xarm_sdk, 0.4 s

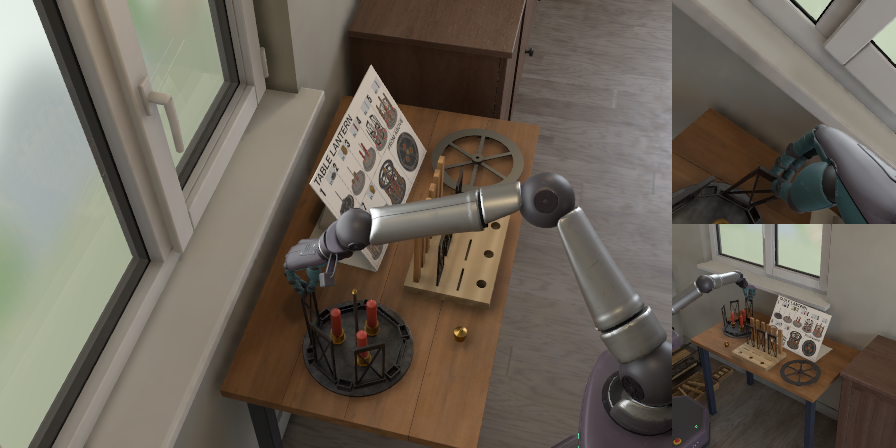R 740 -100 196, 0 0 -100, 100 -2 0, 0, tips 15 39 124, 24 54 126, 6 54 125, -10 43 56, -22 42 51. Base. Camera 315 852 1631, 22 -60 -77, -96 -28 -5
arm.set_servo_cartesian([739.6, -99.9, 196.0, -179.8, 0.1, 88.8])
arm.set_gripper_position(1)
arm.move_thumb(14.9, 38.9, 124.2)
arm.move_index(24.1, 53.5, 125.8)
arm.move_middle(6.2, 54.4, 124.8)
arm.move_ring(-9.9, 42.8, 56.1)
arm.move_little(-22.0, 42.1, 50.7)
base.move(0.0, 0.0, 0.0)

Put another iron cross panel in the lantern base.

arm.set_servo_cartesian([740.1, -99.2, 193.6, -179.8, 0.1, 87.7])
arm.set_gripper_position(0)
arm.move_thumb(16.9, 52.9, 119.2)
arm.move_index(22.1, 46.2, 123.2)
arm.move_middle(5.8, 48.0, 121.6)
arm.move_ring(-10.0, 42.7, 56.0)
arm.move_little(-21.7, 42.2, 50.6)
base.move(-0.1, 0.1, 0.0)
